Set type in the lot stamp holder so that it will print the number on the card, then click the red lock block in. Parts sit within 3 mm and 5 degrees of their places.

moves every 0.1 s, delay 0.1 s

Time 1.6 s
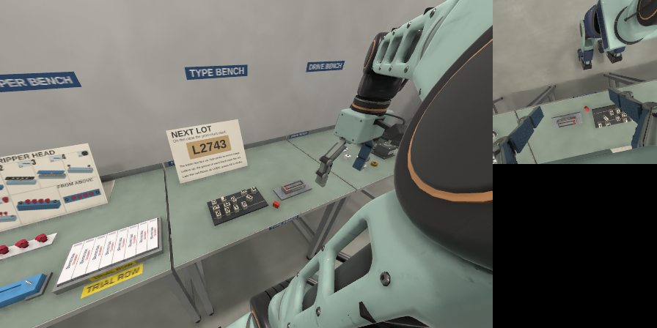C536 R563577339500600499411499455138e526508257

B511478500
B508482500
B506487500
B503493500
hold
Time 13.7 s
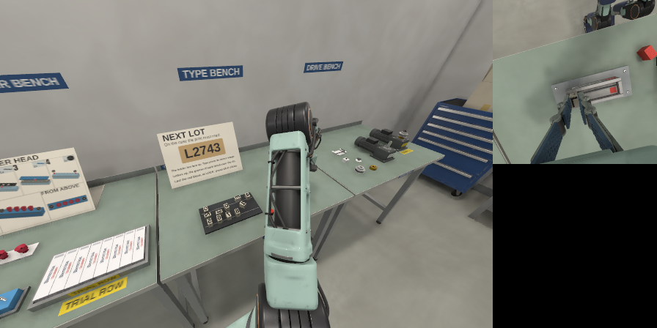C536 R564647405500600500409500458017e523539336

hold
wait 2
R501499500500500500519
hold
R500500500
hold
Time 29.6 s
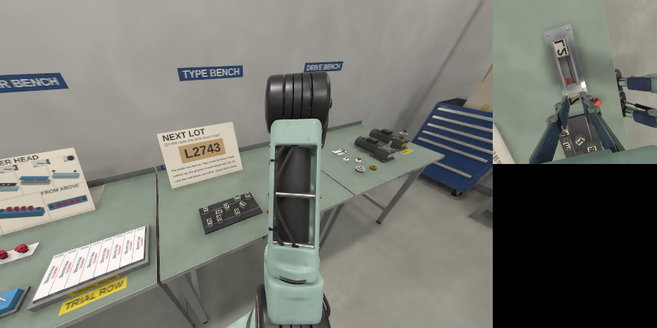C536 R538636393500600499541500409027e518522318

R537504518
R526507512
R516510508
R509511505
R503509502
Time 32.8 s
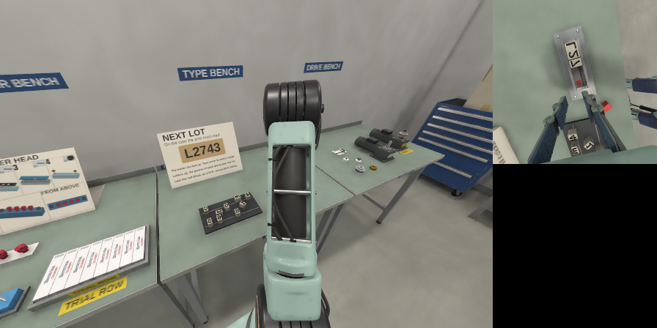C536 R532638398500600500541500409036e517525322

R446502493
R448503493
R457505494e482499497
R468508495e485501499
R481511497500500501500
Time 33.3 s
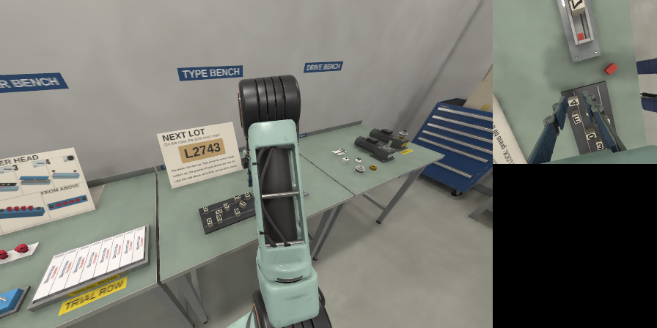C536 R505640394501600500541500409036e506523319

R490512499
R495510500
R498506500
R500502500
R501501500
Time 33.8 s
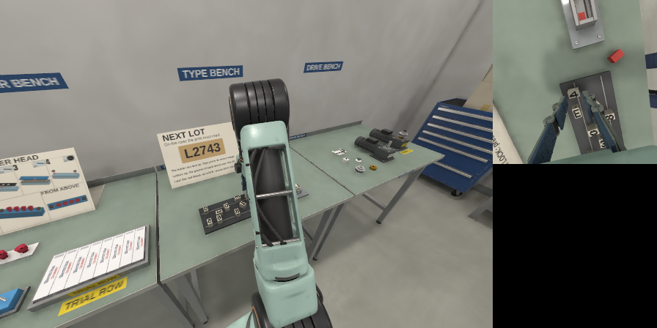C536 R499645393500600500541500409036e503525320

hold
hold
hold
R500506500
R500513501
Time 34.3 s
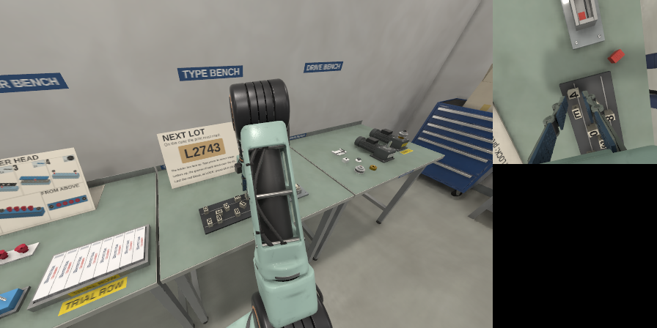C536 R499645393500600500541500409036e503525320

R500516501
R500513501
R500508499
hold
R500500500
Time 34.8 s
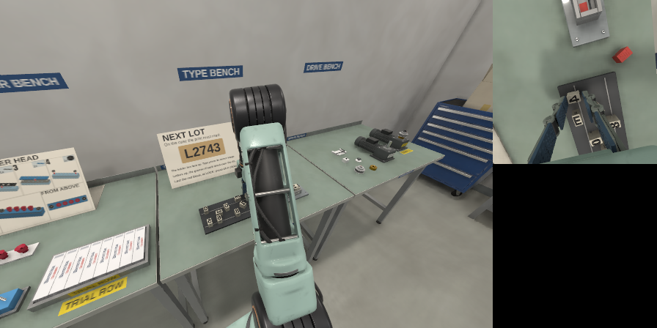C536 R499652393500600500541500409036e503527323

R500499500500500500482
hold
hold
hold
hold
hold
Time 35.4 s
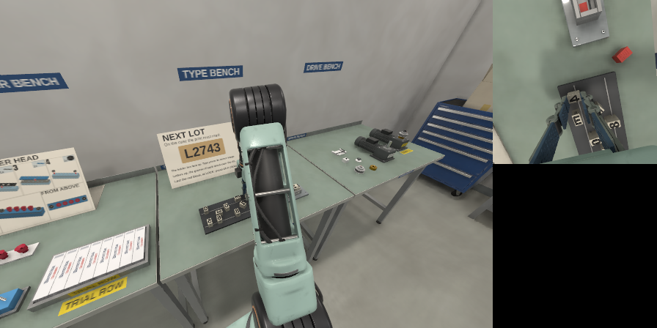C536 R499651393500600500541500409027e503527323

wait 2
R500488500
R503475500
R514467501
R527468503
R541478504
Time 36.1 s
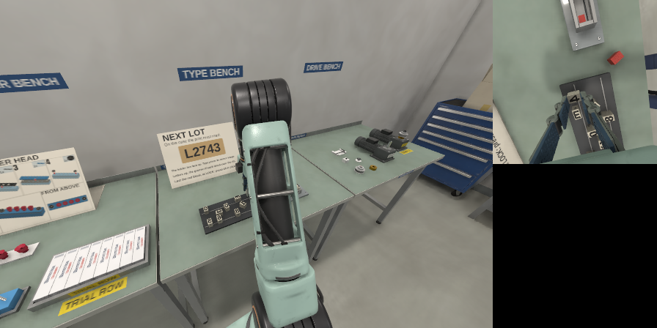C536 R502643393500600500541500409027e505524320

R549491505
R555498506
R555499506
R554500504
R551500504e515506508
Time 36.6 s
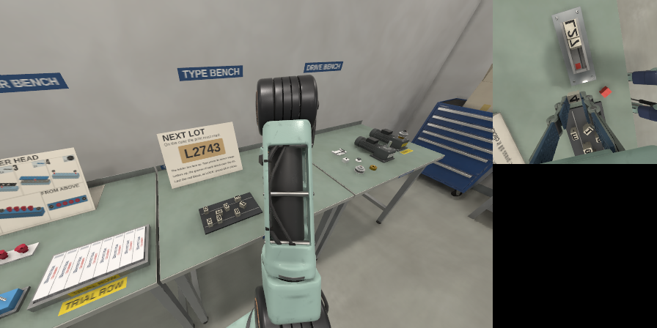C536 R527637396499600500541500409027e515523320

R542503504
R531506504
R519511502
R510512501
R504510500500500499500
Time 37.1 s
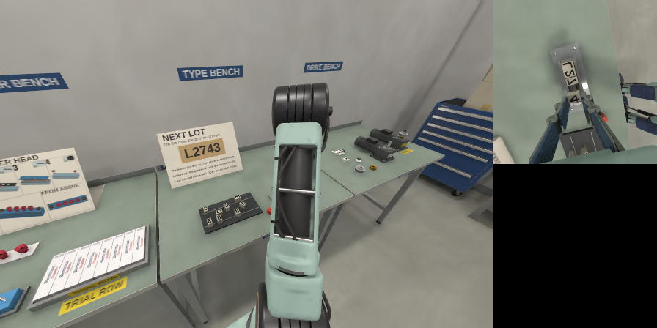C536 R547639398499600500541500409027e522527324

R501505500
R500502500
hold
R500501500
hold
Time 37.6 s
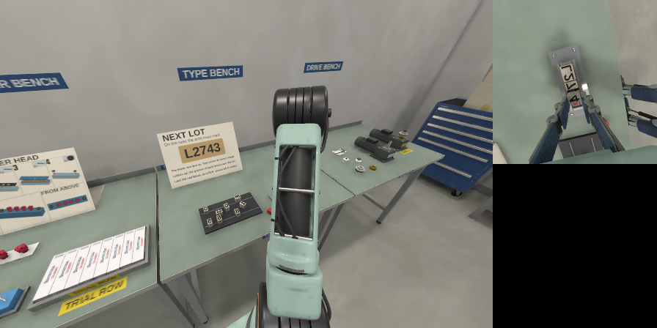C536 R548642398500600500541500409027e523528326

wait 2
R502504501
R504508502
R503510502
R502508502
R503505502
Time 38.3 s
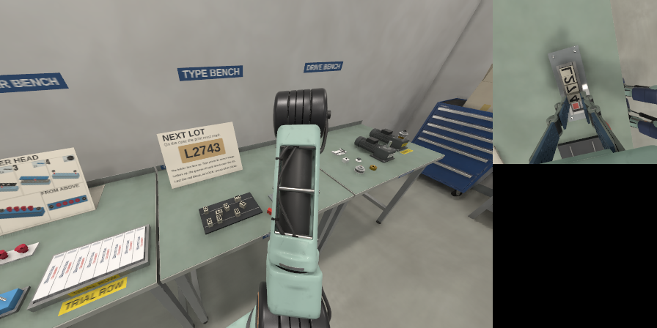C536 R549645398500600500541500409027e523529327

R504503502
hold
hold
R501501500501500500514
R501501500500500500506
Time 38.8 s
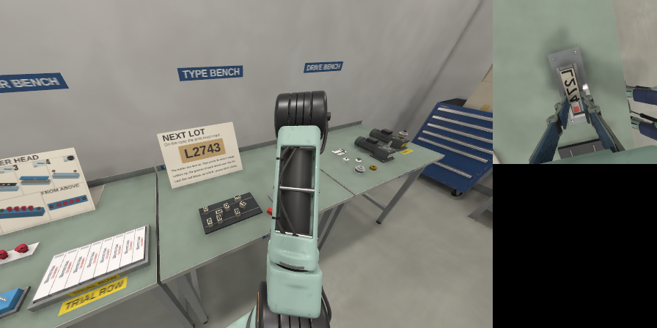C536 R550646399500600500541500409027e524530329

hold
hold
R499498500
R498488500501501500500
R494478498501503500500
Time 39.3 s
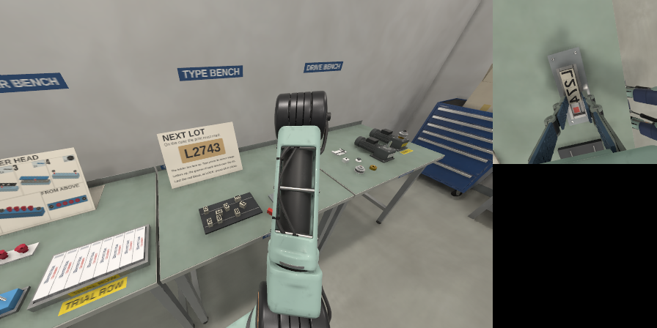C536 R551646399500600500541500409033e524530328

R478478491500512500500
R461485485500521500500
R451493482500526500500
R450498481500527500500
R451501482499527501500
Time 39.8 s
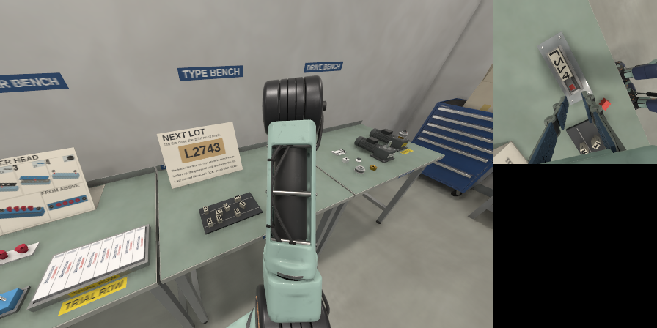C536 R536638394500600501515501401033e516523320

R450501482499527501500
R450501481499528501500e475493484
R450501481500528501500
R450501481500527501500
R451501481499527501500
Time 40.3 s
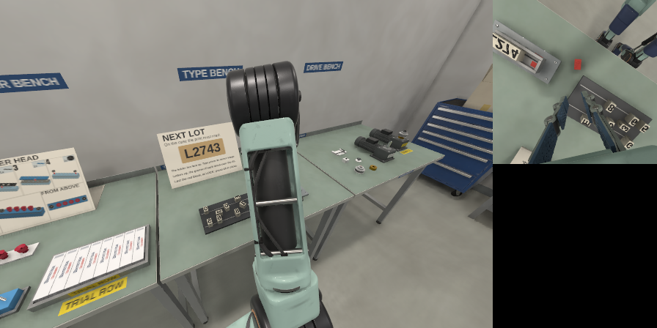C536 R509638383500600501464501407033e503518310

R449501481499528501500
R449501481500528500500
R451501481500527500500
R453502483499525501500
R463505486499521501500
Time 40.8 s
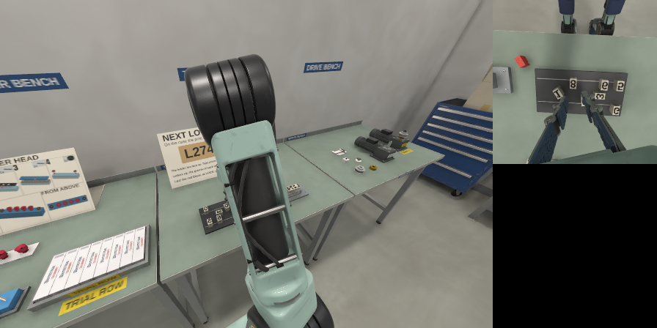C536 R482639373501600501423501437033e493517302

R474508490500515501500
R483511493500510501500
R490512497500505501500
R496509499
R499505499
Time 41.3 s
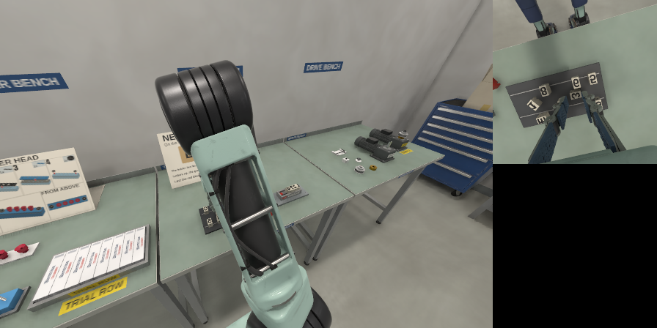C536 R469643368501600500409501458033e486518301

R500503500
hold
hold
hold
R501504500500501500500
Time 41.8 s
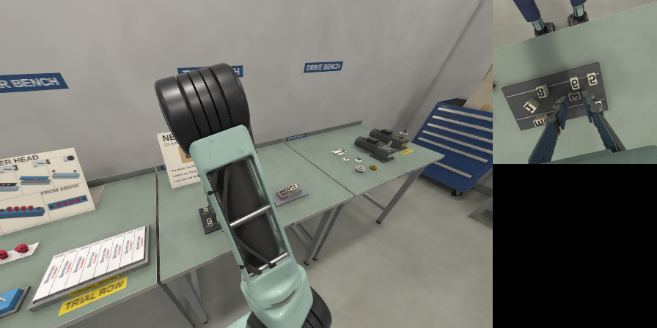C536 R468645368500600500409500458033e486519302

R501509499
R501510499500501500500
R500508500e494503502
R500507500
R500507500
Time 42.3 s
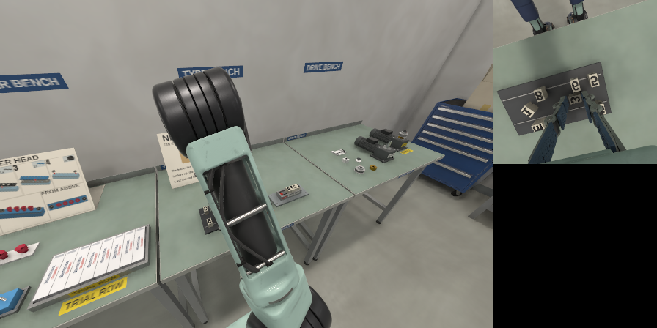C536 R469649368500600500408500460033e484520303

R500507500
R500507500
hold
hold
hold
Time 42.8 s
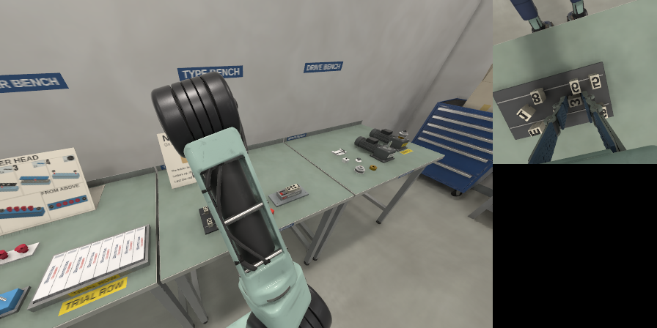C536 R469652368500600500408500460033e483522304

R500500500500500500485
hold
hold
hold
hold
hold
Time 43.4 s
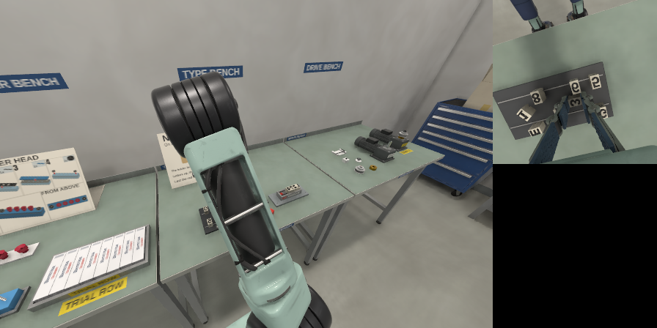C536 R469652368500600500408500460027e483522304

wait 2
R500488500
R502475501500501500500
R511466504500506500500
R522467508500513500500
R535478513499520500500
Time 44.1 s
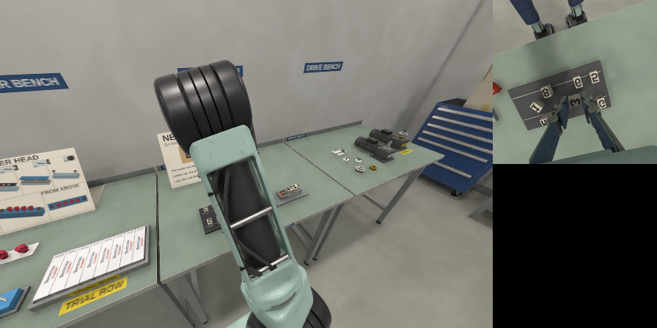C536 R472641369500600501406500465027e487518300

R545489517499526500500
R549497519500529500500
R550499519500530500500
R550499518500529500500
R551499519500529499500e502508517
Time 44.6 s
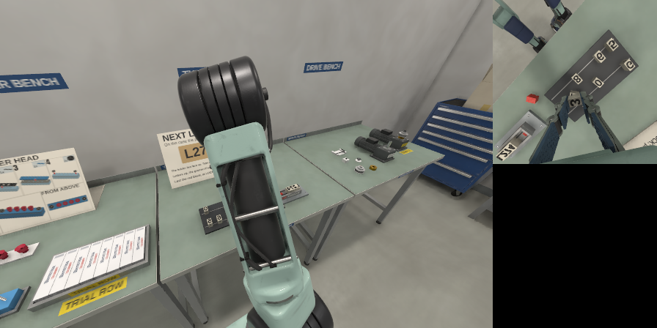C536 R496636378500600500401500516027e492518304

R549499518500528499500e501509518
R548498518501529499500e503510520
R550498519501529500500e506511523
R550499519500529500500
R549500519500529500500
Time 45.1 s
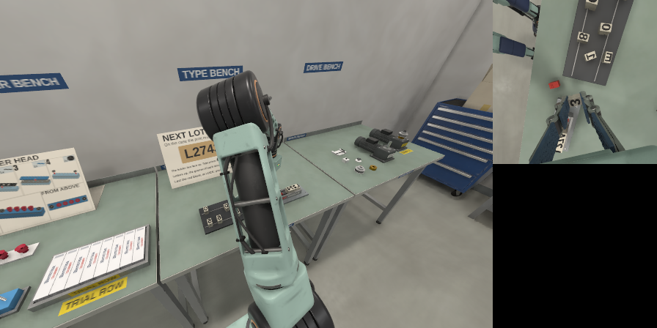C536 R523636388500600500424500565027e494523315

R546500517501527500500
R537502513501521499500
R527506510501515499500
R516510507500510499500
R509512504500506500500
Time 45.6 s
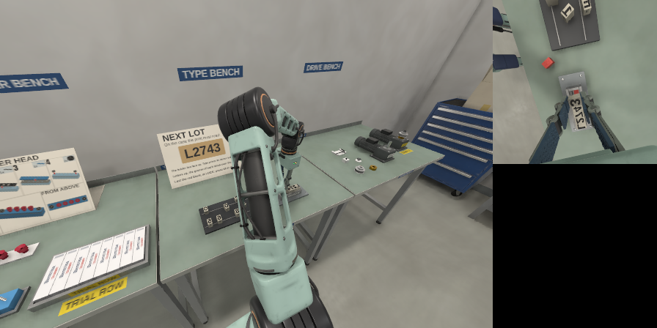C536 R543638396500600500456500590027e500531327

R503510502
R501507500
R500505500
R500503500
R500502500
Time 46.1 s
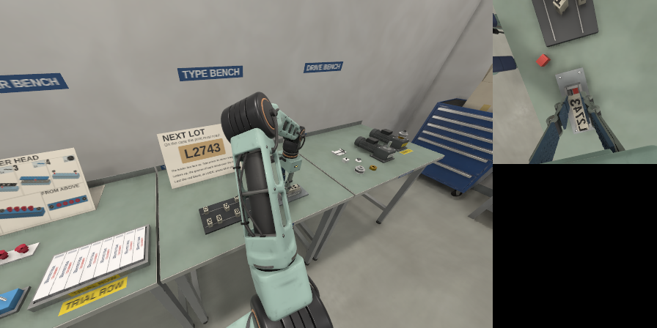C536 R545642396500600500459500591027e500534330

R500501500
hold
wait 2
R502503501
R505506502
R504508502
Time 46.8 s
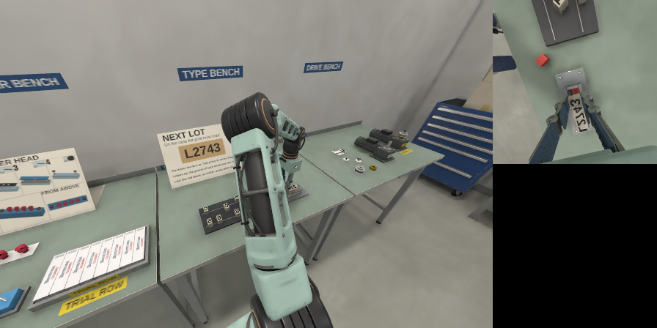C536 R545643397500600500459500591027e501534331

R501508500
R500507499
R500505500
hold
hold
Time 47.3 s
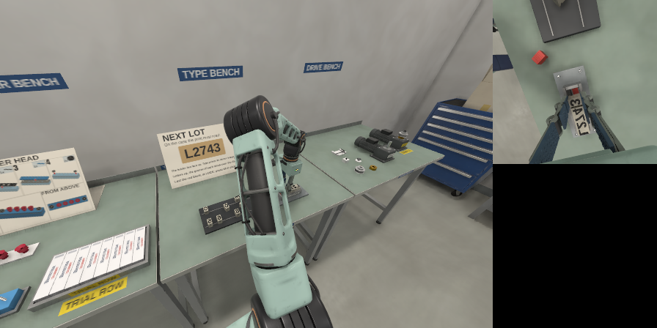C536 R546647397500600500459500591027e501536333

R500500500
hold
R500500500500500500515
R500500500500500500509
hold
hold
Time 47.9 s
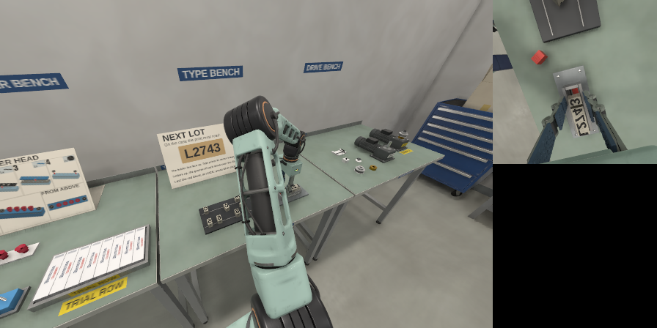C536 R546647397500600500459500591042e501536333

hold
hold
hold
hold
R500498500
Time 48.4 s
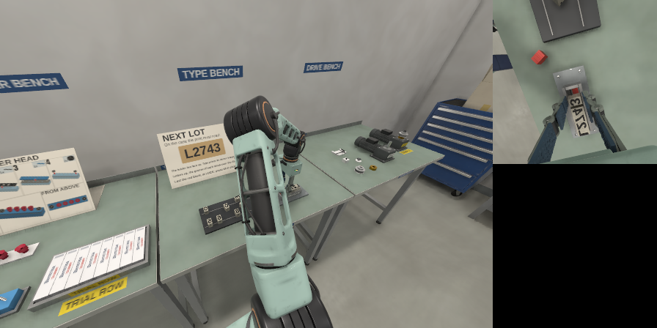C536 R546647397500600500459500591036e501536333

R499488499
R497478496500498500500
R489480486500491500500
R481488476500485500500
R477494471500483500500e491480472
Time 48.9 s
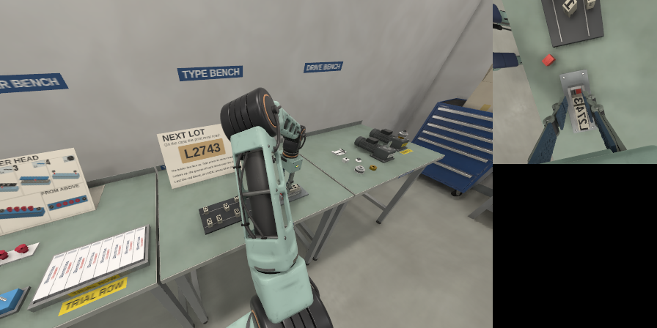C536 R543640393500600500451500587036e501531328

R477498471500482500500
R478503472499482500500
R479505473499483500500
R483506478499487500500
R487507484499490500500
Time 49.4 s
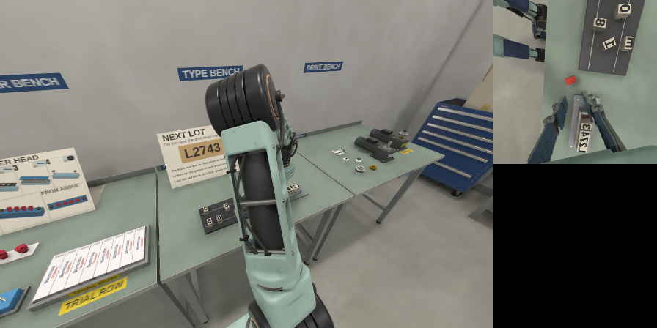C536 R531640378500600501426500567036e498521313

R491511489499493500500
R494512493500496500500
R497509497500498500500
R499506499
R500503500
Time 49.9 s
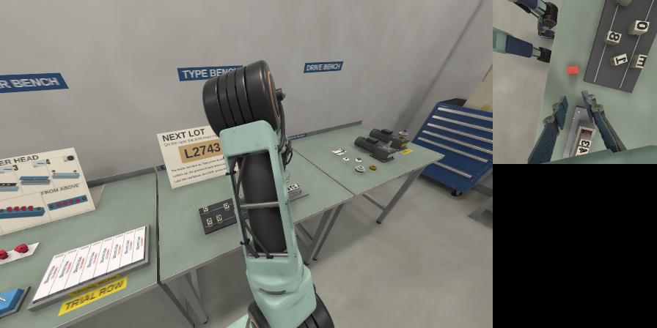C536 R528644373500600500420500559036e498519310

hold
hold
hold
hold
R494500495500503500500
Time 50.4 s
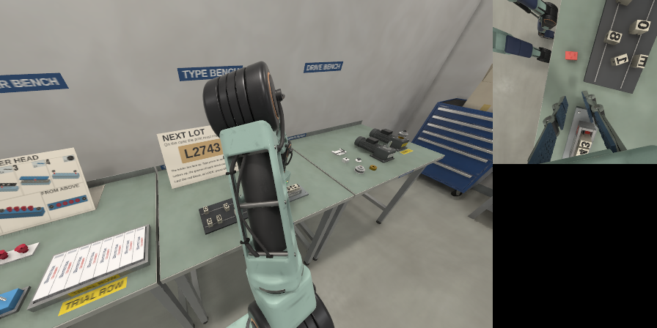C536 R528645373500600500420500559036e498520311

R487499488500506500500
R479497481500510500500
R475497477500512500500
R477500479500511500500
R483503485499508501500
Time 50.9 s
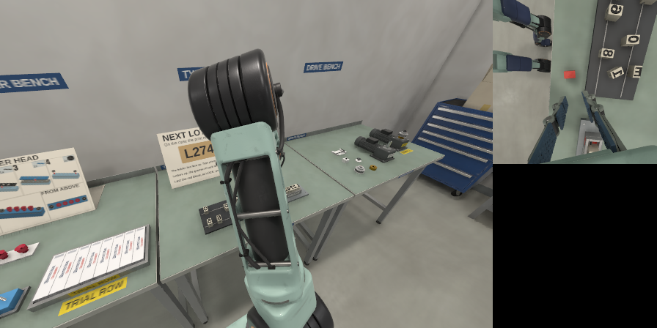C536 R518644365500600501430500571036e496516303

R488506490499505501500
R493508494500503500500
R497507498
R499505500
R500503500
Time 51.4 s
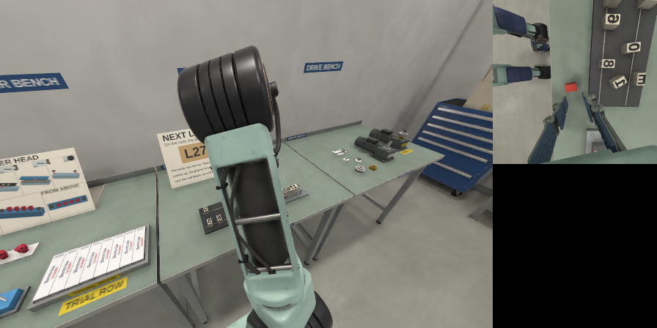C536 R514647361500600500435500576036e494516300

hold
hold
R496503494500505500500
R492506489500509500500
R493508491500507500500
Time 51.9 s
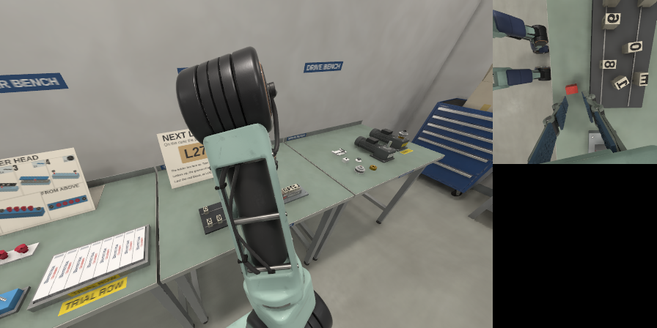C536 R513649359500600500439500579036e494516300

R497510495
R499512499500501501500
R499511500
R500507500
hold
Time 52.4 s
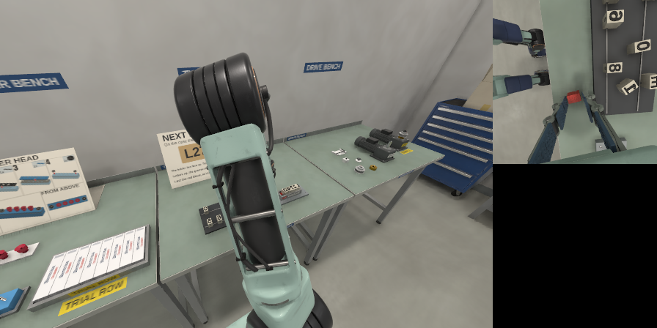C536 R511654357500600500443500582036e492517302

hold
R500500500500500500482
R500500500
hold
hold
hold
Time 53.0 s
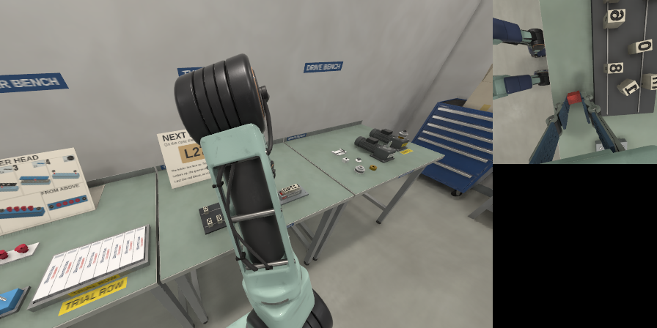C536 R511654357500600500443500582028e492517303

hold
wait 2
R500500500500500500514
R500500500500500500505
hold
hold
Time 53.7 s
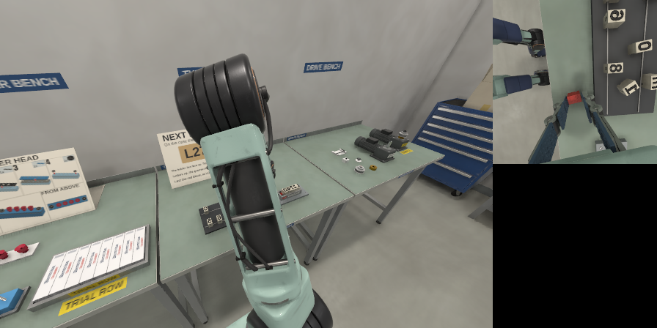C536 R511654357500600500443500582033e492517303

R500499500
R500497500
R500496500500500500486
hold
hold
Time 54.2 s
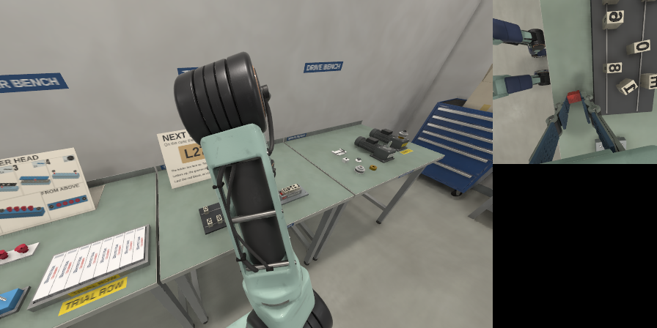C536 R511653357500600500443500582028e492517302

hold
hold
hold
R500487500
R501473500500499500500
R504465503500491500500e510489478
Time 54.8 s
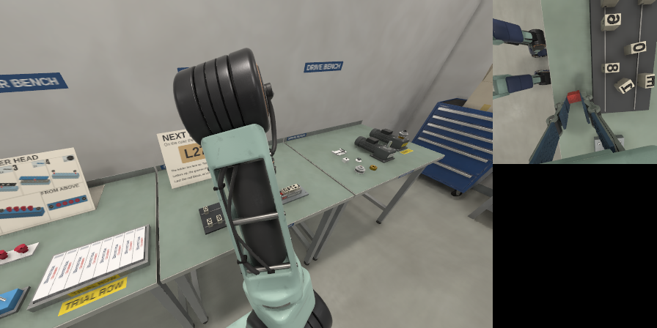C536 R511649357500600500442499582027e493516300

R507467508499482499500e512492484
R510476512499472499500e511496496
R513488515500466499500
R513495517500463499500
R513497516500464499500
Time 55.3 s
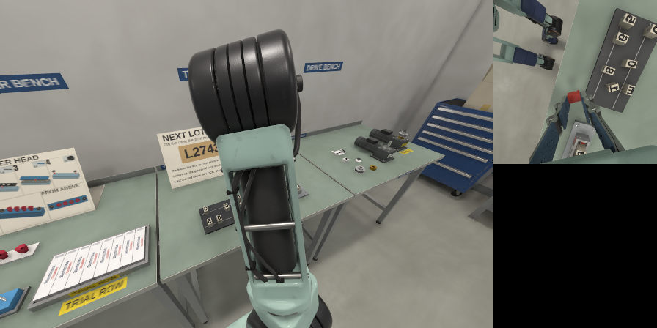C536 R516637363500600500412500548027e499513295

R513498516500464500500
R513499516500463500500
R513499516500463500500
R513499516501464499500
R513499516501464499500
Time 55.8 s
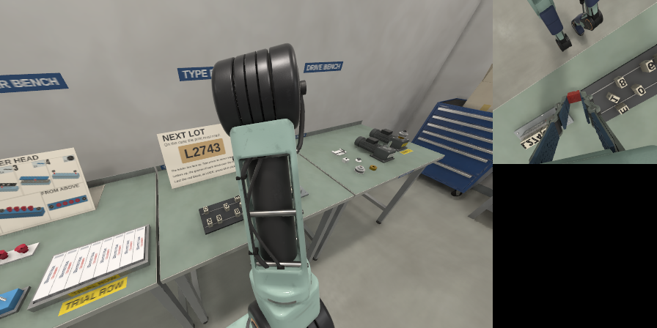C536 R523636372500600499402500482027e502515302

R513499516501463500500
R513499516500464500500
R513498516500464499500
R513499516501463499500
R512499516501463500500
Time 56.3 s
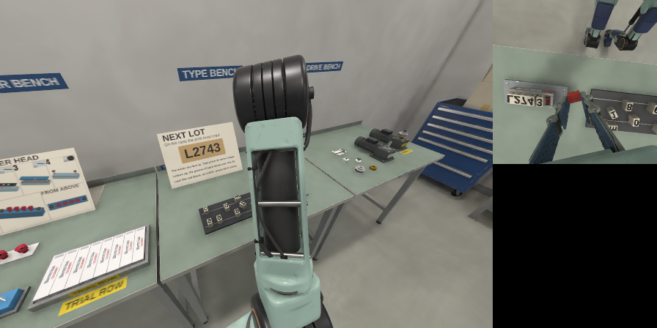C536 R530636381500600500436500423027e507517309

R513499516500463500500
R513499515500464499500
R512500516500464499500e508507512
R512501515500464499500e508508512
R511504514500467500500e510508512
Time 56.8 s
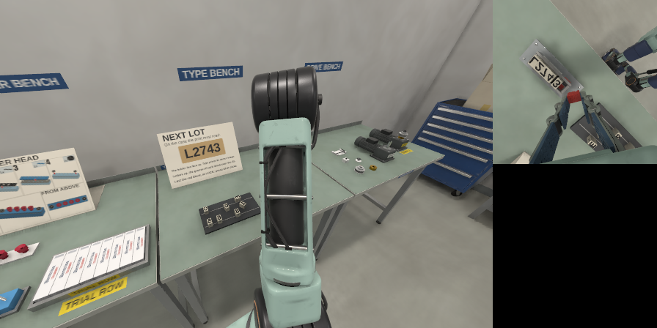C536 R536636389500600500498500400027e513520316

R510505512501472500500
R507508510501479500500
R505511507501484500500
R503511504500491500500
R501507501
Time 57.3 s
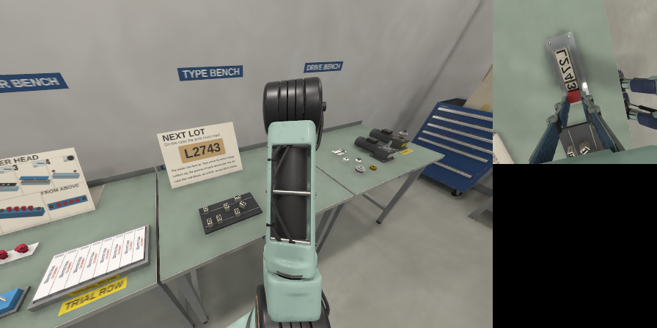C536 R540640394500600500540500408027e518524321

R500505500
R500504500
hold
R500501500
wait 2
R501500500500499500500
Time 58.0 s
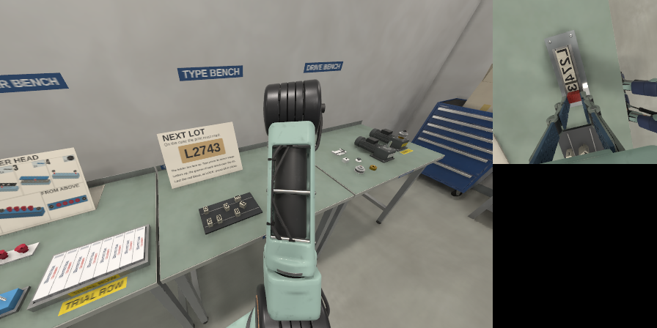C536 R540642395500600500541500409027e518525323

hold
R500500500
hold
R501502500
R504503501
R505503501
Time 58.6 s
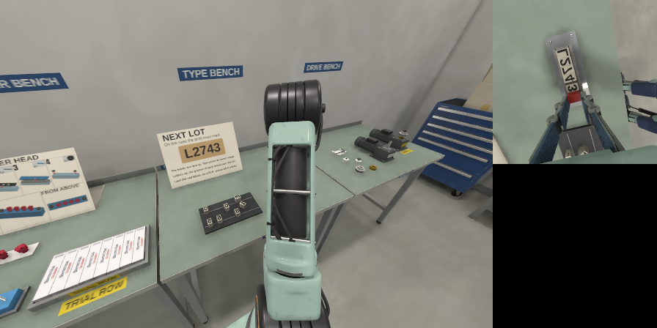C536 R541642395500600500542500409027e518525323

R504501502
R501502501
R499503500
R498504499
R499505499
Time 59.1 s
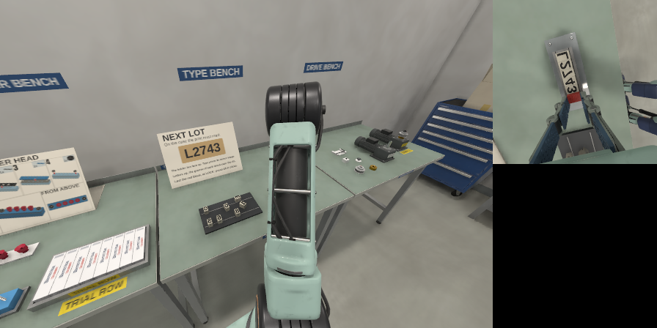C536 R542644395500600500541500409027e519526324

R500505500
R500505500
R500505500
R500505500
hold
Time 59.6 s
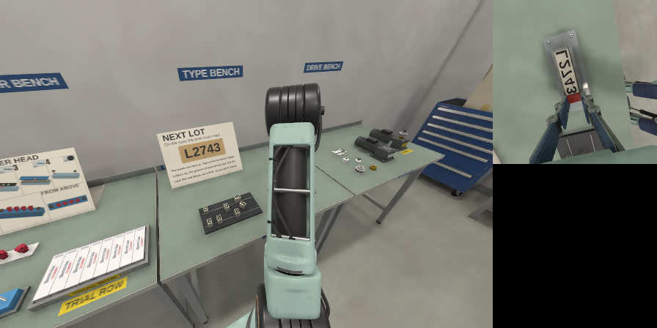C536 R542646395500600500541500409027e519527325

hold
R500500500
R500498500
R500497500
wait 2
R500500500
hold
